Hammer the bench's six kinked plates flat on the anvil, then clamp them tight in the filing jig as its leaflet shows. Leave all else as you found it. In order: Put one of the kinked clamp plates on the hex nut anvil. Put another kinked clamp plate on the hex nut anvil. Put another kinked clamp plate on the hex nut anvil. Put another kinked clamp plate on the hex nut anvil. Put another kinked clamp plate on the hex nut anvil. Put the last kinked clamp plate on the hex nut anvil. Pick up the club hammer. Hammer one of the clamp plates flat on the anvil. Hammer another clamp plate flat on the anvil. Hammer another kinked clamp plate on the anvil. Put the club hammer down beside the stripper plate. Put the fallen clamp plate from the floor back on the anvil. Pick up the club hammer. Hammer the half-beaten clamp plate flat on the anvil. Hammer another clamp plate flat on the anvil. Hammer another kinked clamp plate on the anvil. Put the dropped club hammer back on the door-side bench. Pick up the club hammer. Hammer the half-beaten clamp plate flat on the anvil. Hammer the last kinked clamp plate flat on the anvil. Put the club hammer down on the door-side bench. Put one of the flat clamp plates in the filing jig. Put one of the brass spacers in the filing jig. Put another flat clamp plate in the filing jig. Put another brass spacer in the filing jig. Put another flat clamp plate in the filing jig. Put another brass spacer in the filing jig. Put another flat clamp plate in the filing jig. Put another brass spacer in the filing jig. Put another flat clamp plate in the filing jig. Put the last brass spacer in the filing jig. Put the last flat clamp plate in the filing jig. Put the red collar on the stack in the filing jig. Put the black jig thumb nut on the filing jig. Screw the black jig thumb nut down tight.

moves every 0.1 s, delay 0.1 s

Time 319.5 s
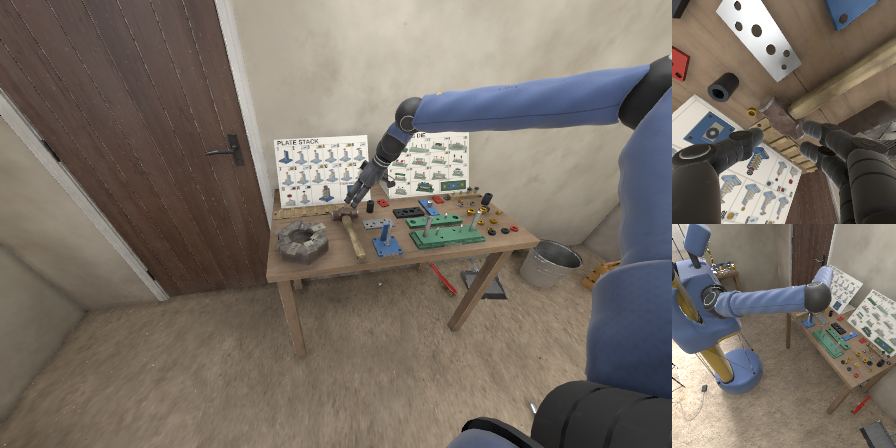C538 R521615439458589519458499409047t500464676i515533678m485533678e637513352 E486538

R519499514503469507500
R521500515502470507500t500495501e500517506
R521501516501471507500e491514512
R517503514500474506500
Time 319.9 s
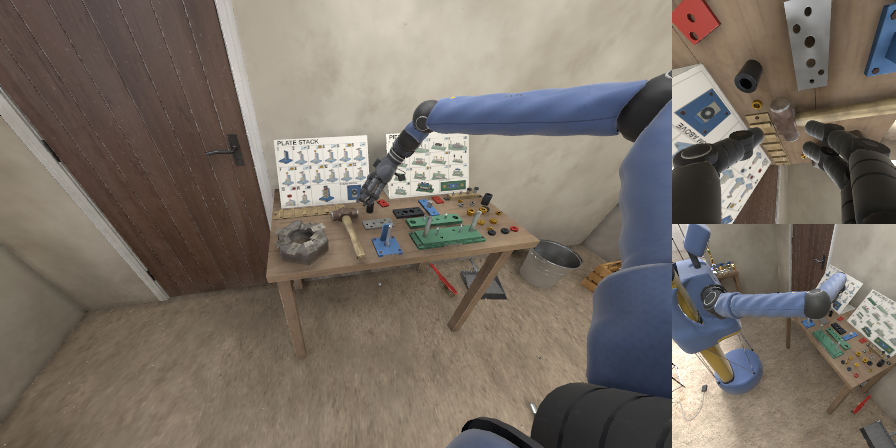C538 R530616445445584500500500400053t500462676i515537678m485537678e638519354 E486538

R511505511500478505500m500501500e477507519
R501512506500487503500e482514517
R495519503500494501500e489518513
R491518499
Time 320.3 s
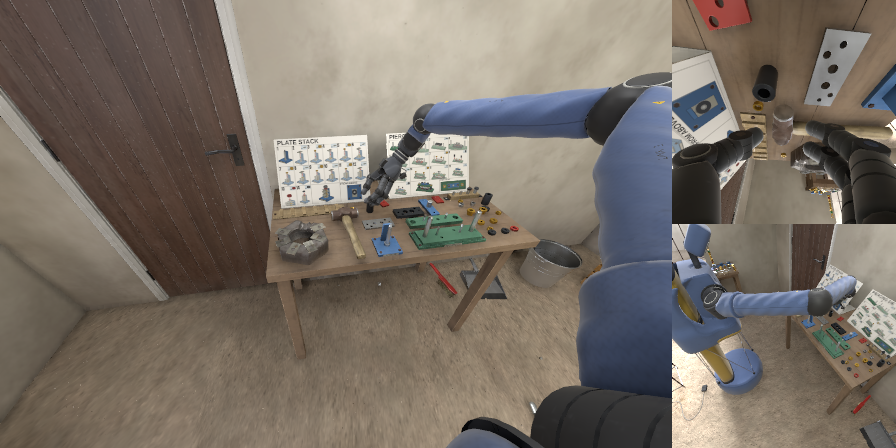C538 R532621449443581487522500402053t500461676i515537678m485537678e631522359 E486538

R490514497
R493507497
hold
hold
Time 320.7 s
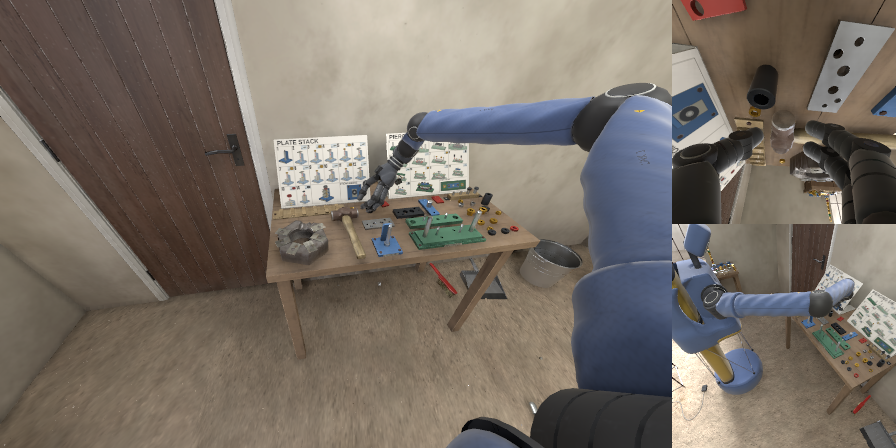C538 R529625448443581487522500403053t500461676i515537678m485537678e630525361 E486538

hold
hold
R493506498
R487515496
R483520495
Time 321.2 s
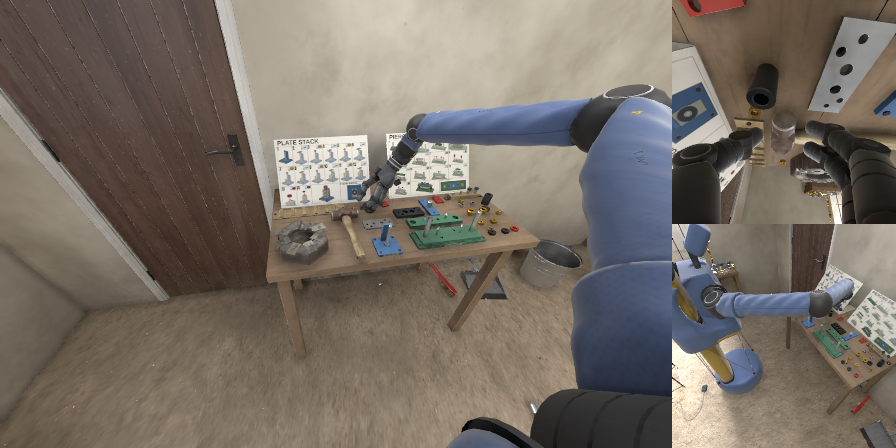C538 R526628448443581487522500403053t500461676i515537678m485537678e629527362 E486538

R484519495
R486515495
R490511496
R494504498
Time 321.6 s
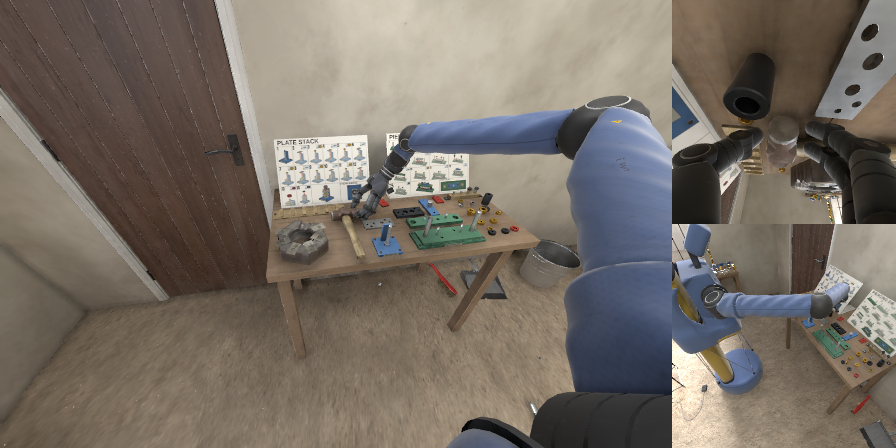C538 R521635446443581487522500403053t500461676i515537678m485537678e627531364 E486538

hold
hold
R500499499
Rt500504500i500496500m500496500
Rt500505500i500495500m500495500
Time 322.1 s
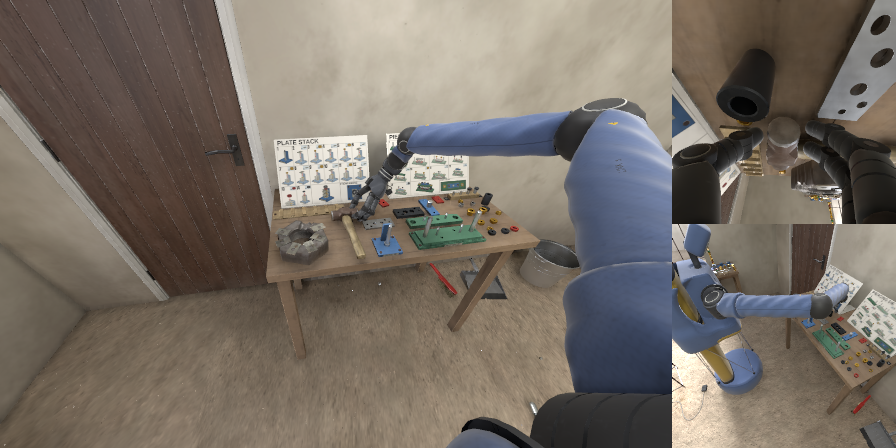C538 R521636446443581487522500402052t500462676i515537678m485537678e627531364 E486538

Ri500495500m500495500
Rt500505500i500495500m500495500
Rt500505500i500495500m500495500
Ri500495500m500495500
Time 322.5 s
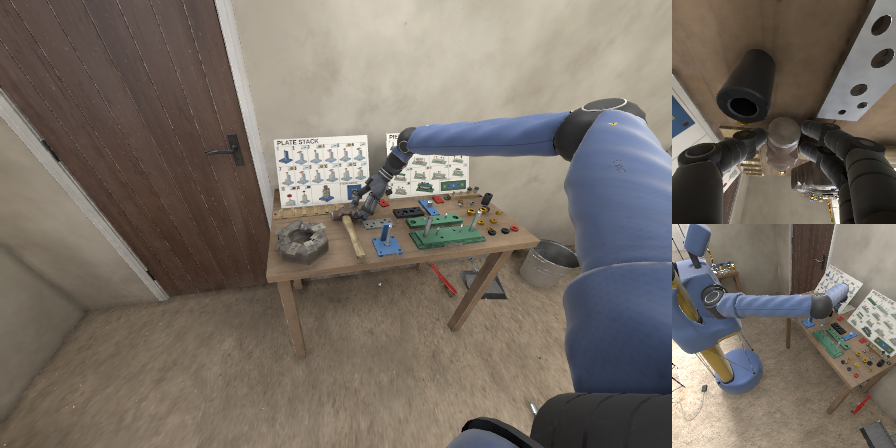C538 R521636446443581487522500402040t500468677i515530678m485531678e627531364 E486538

Rt500499500i500495500m500499500
Rt500505499i500497499m500496499
Rt500516495i500489496m500488496
Rt500526491i500482494m500481494
Rt500528489i500480493m500479493
Rm500478493
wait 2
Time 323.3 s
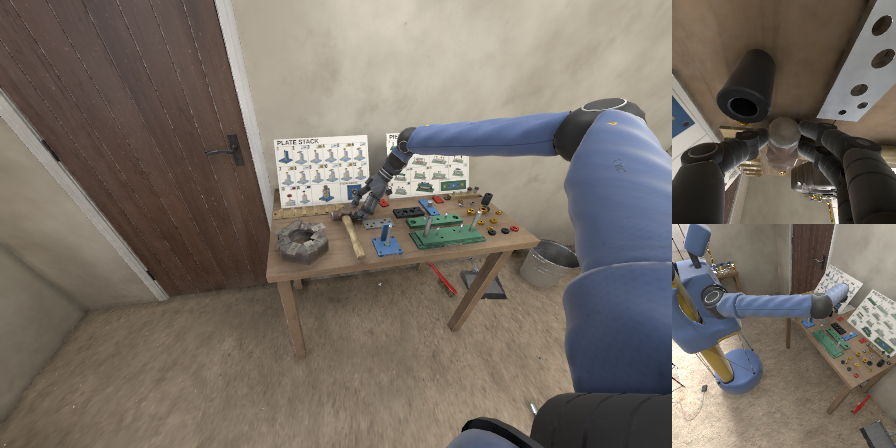C538 R521636446443581487522500403036t500470676i515528678m485529678e627531364 E486538

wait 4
R499496499501501498500
R498493499503501495500
R497487499505500492500
R497481498507500489500
R496477497510501487500e489470499
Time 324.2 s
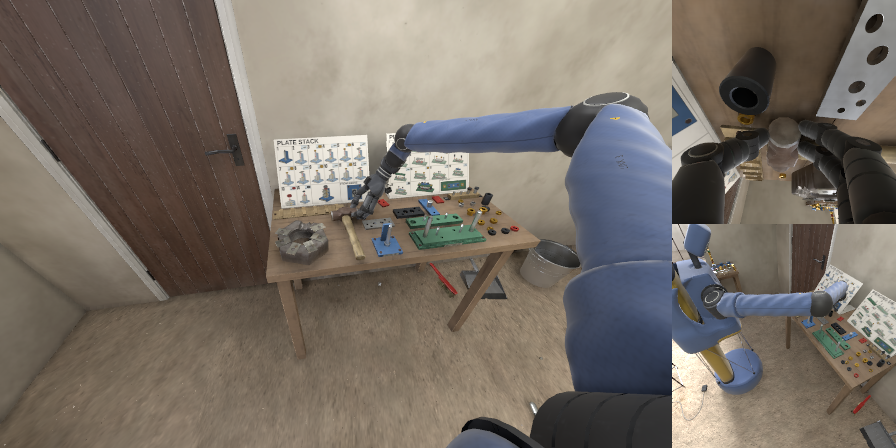C538 R520634446450586491522503403036t500470676i515528678m485530678e625525364 E486538

R495475495512502485500
R494475495511502484500
R493474495510502483500
R492476495509503482500e469476508
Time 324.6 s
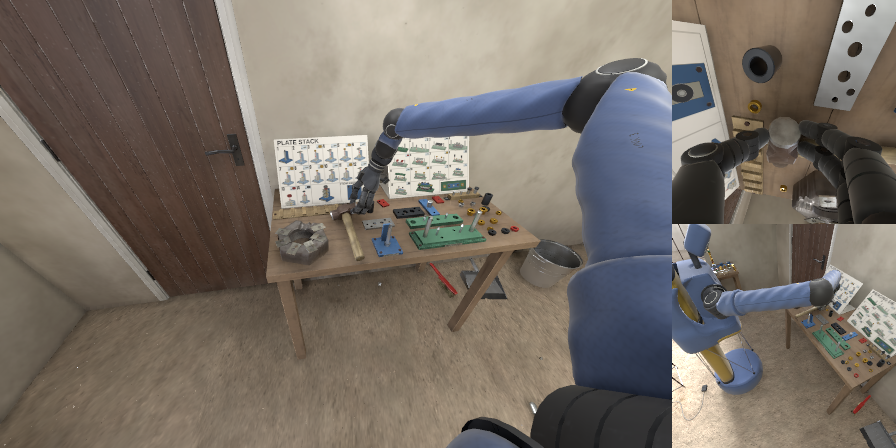C538 R519627445470595505521512403036t500470676i515528677m485529678e618511364 E486538

R491478494508503482500e468484510
R490482494507503482500
R489484494507503483500
R488486494507503482500
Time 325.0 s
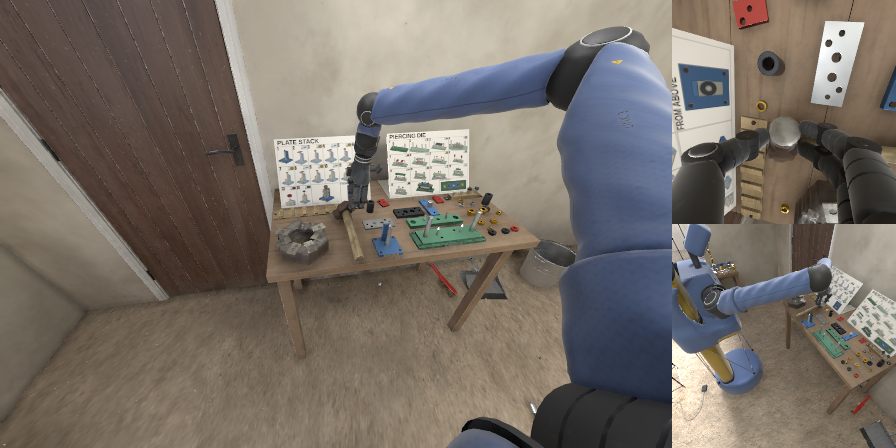C538 R517620443495599516521517404035t500470676i515528677m485529678e603503368 E486538

R487487494506504482500e440474509
R487491495506504482500e433476508
R487493495505503482500e433484508
R488495496504503483500e434492508
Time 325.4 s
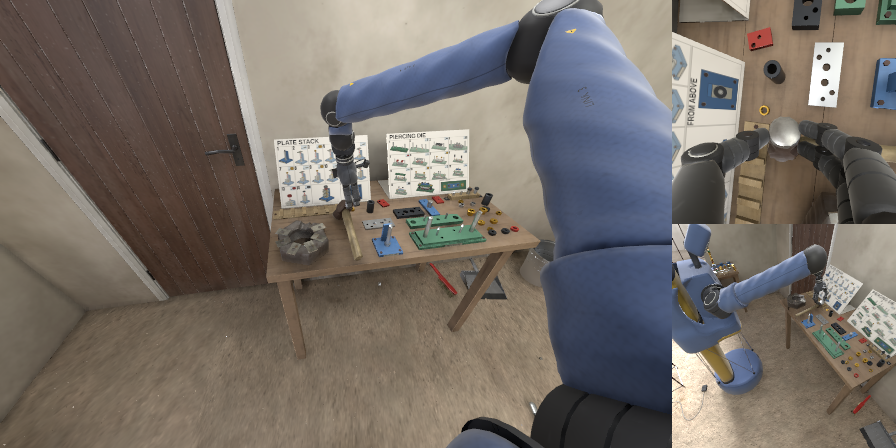C538 R513617442521595524521519404035t500470676i515528677m485529678e578493371 E486538

R489498497504504484500e435492504
R491499497503503488500e444493501
R493500497502502491500e457495499
Re476499500
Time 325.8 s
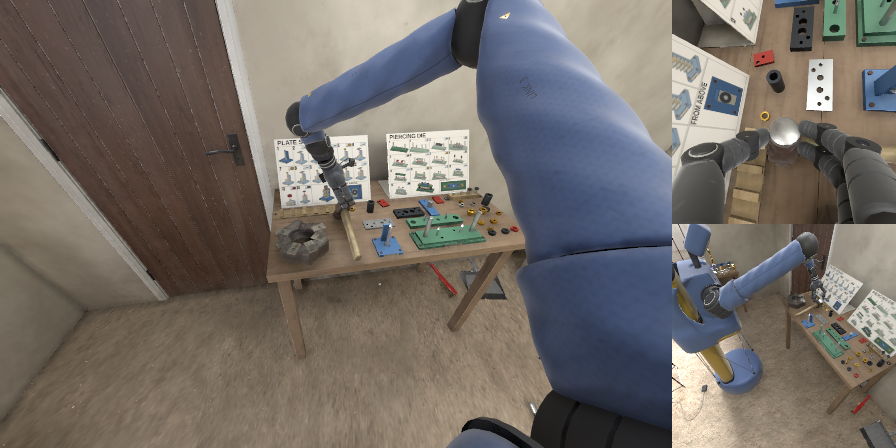C538 R510616442541588526521518404035t500470676i515527677m485529678e557489371 E486538

hold
hold
hold
hold
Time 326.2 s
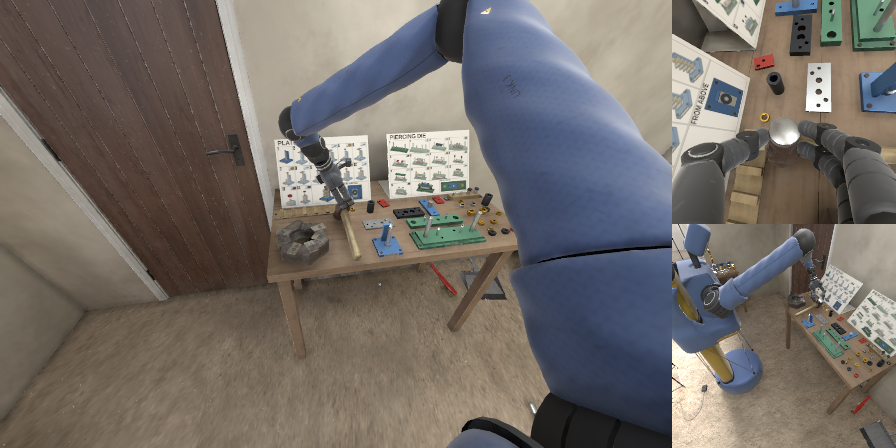C538 R510616442542587526521518404035t500470676i515527677m485529678e554488371 E486538

Rt500521493i500485496m500482495
Rt500516495i500489497m500486496
R498500499t500513496i500491498m500489497
R495501498t500511497i500493498m500490497
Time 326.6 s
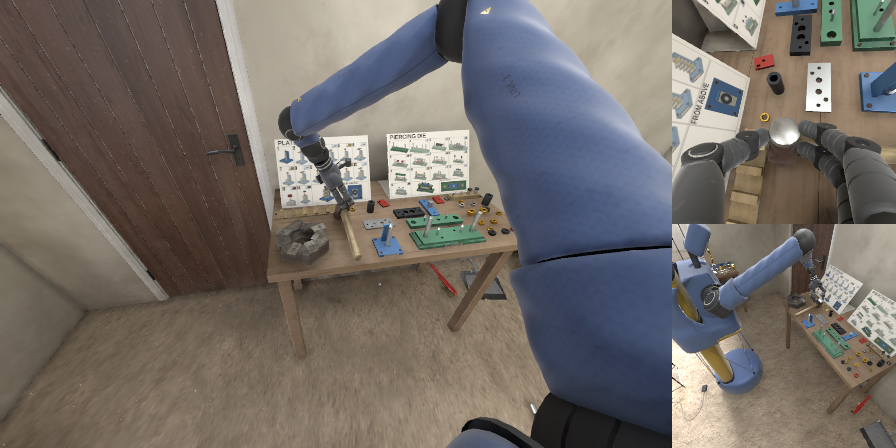C538 R509616442542587526521518404036t500470676i515527678m485530678e554488371 E486538

R491501497t500509498i500494499m500491498
R488501496t500508498i500495499m500492498
R487502496t500507498i500496499m500493498
R487503496
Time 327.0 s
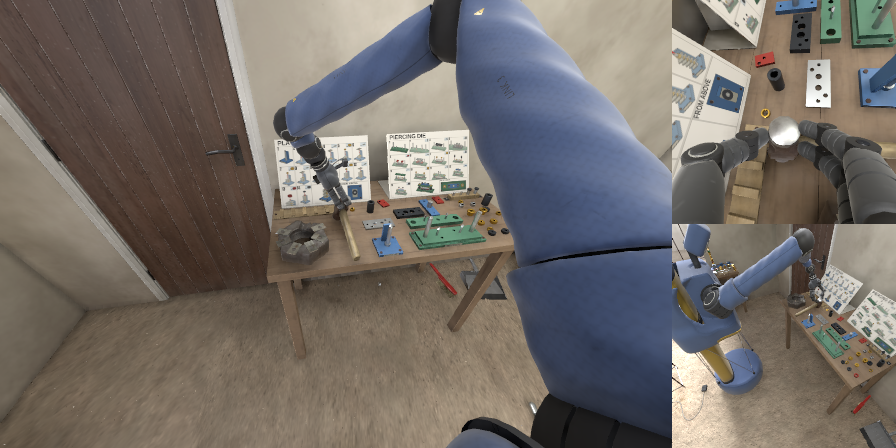C538 R506616441543587526521518404037t500469676i515528678m485530678e551488371 E486538

R490504497
R493504498t500507499m500495499
hold
Rt500506499
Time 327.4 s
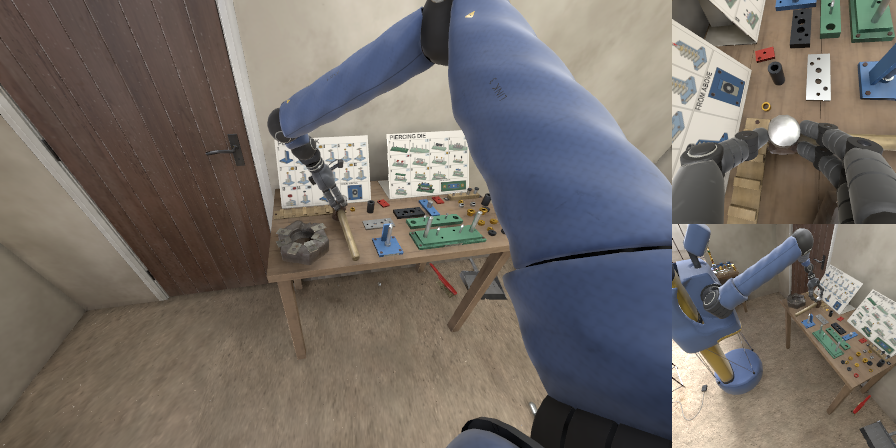C538 R503616440543587526521519404037t500469677i515529678m485529677e549489371 E486538

Ri500495499
hold
hold
R499496499500500500500
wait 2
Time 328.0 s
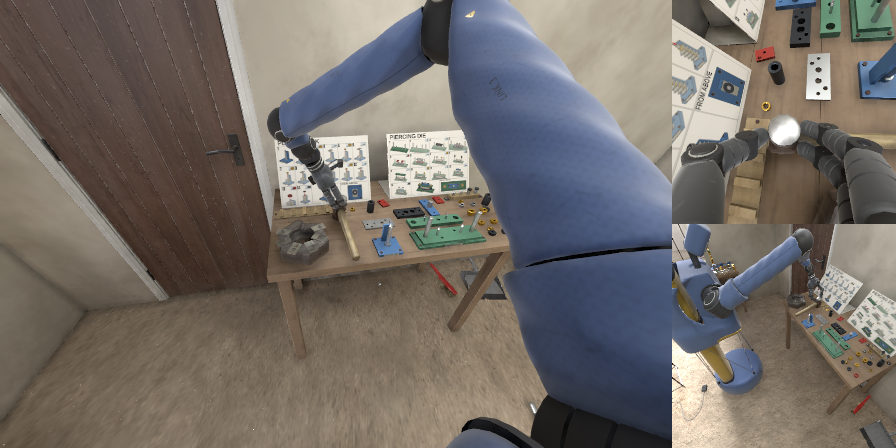C538 R503616440543587526521518404037t500469677i515529678m485528677e549489371 E486538

R499499498
R499496498
hold
Rm500498500
hold
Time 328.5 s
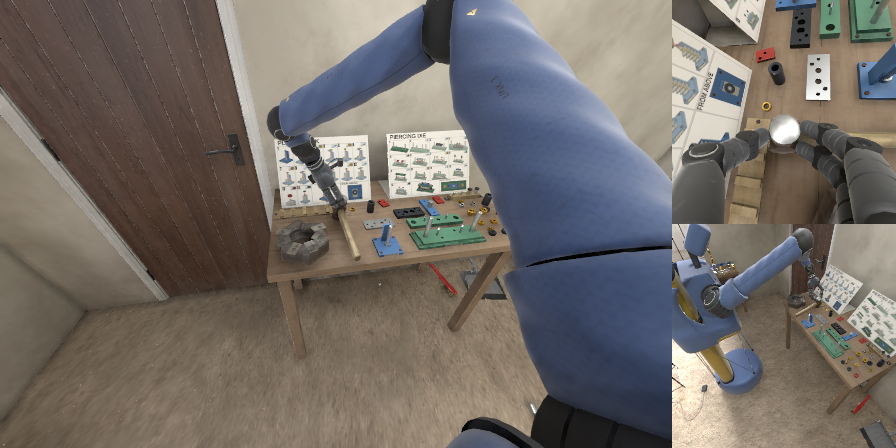C538 R503615440543587526521518404036t500470677i515529678m485527677e549488371 E486538

hold
R500501499t500503499i500497499m500499500
Rt500499500i500499500m500500499
Rt500498500i500502500m500502500
Rt500497500i500503500m500503500
Rt500497500i500504500m500504500
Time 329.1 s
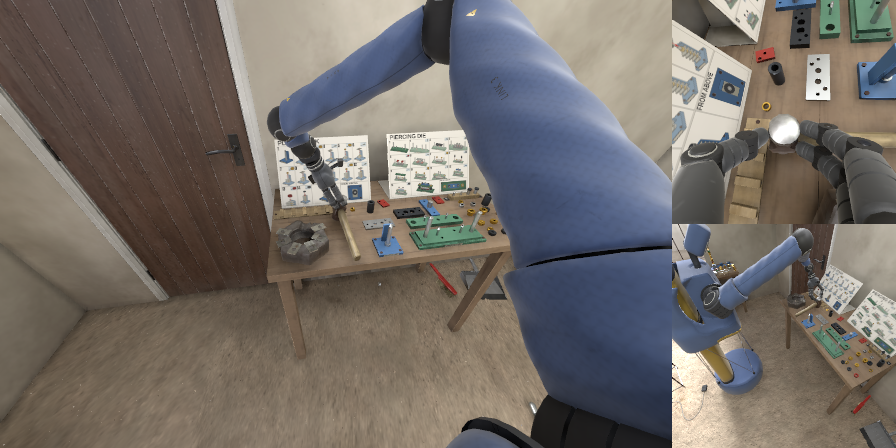C538 R503616440543587526521518404039t500467677i515530678m485528677e549489371 E486538

Rt500493500i500508500m500509500
Rt500488500i500513500m500516501
Rm500513501
hold
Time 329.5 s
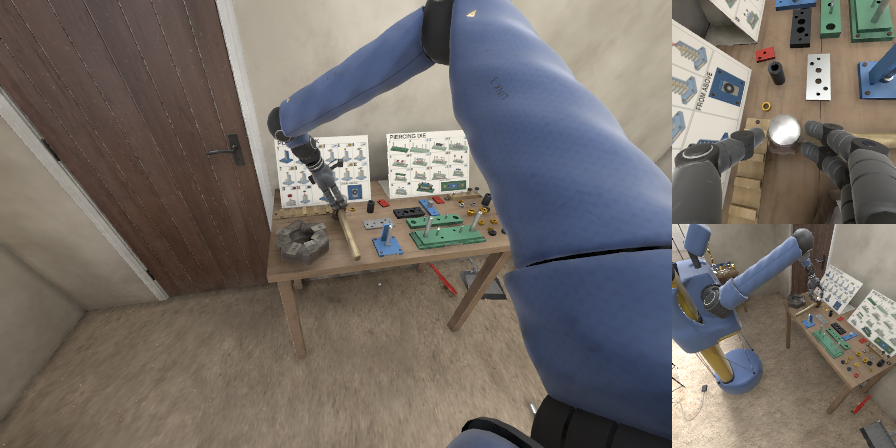C538 R503616440543587526521519404059t500458677i515540678m485540678e549489371 E486538

R499498499
hold
hold
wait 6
R499492498e495494496
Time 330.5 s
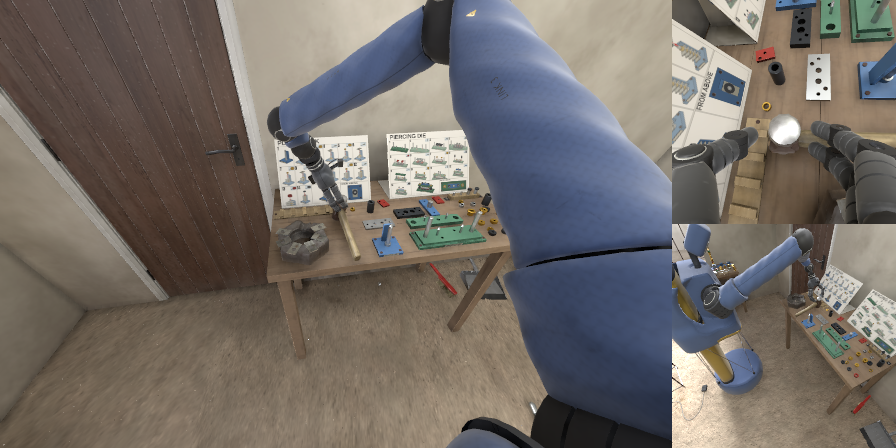C538 R503616440543587526521519404067t500455677i515544678m485544678e549489371 E486538

R500481498e490481489
R498470499501498499500e491476486
R495464502501496499500e493480488
R492470504502491497500
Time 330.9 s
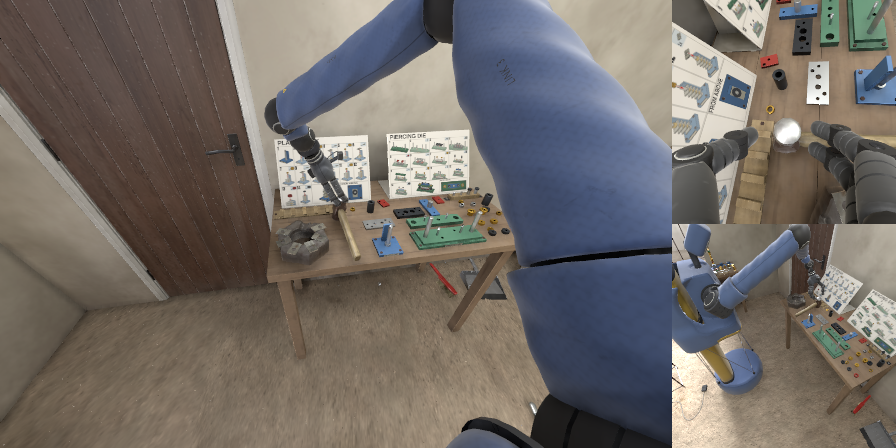C538 R502606441543586528524519405067t500455677i515544678m485544678e546479366 E486538

R490482506504482493500
R489494505506476491500
R489498504507475492500e502497498
R490498504508476493500e509498499
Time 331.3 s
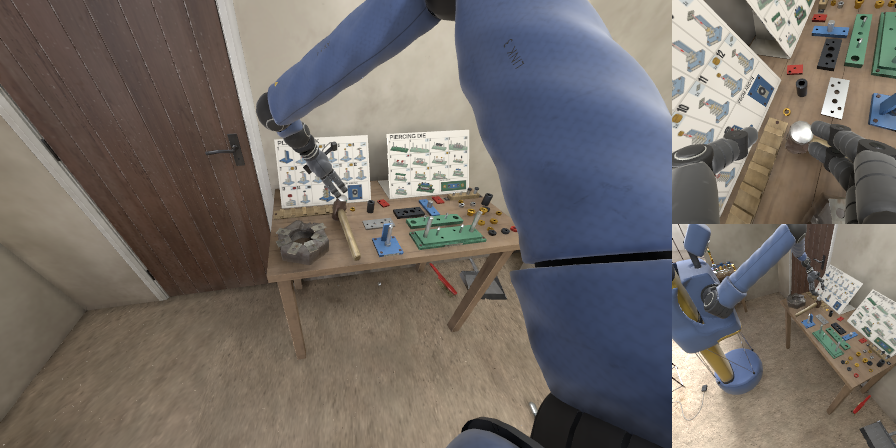C538 R498601444540579546553521418067t500454677i515544678m485544678e544474362 E486538

R492499504508477495500e510496498
R493500503509477495500e518500502
R493499503509478496500e532512510
R493500503509478497500e540519513
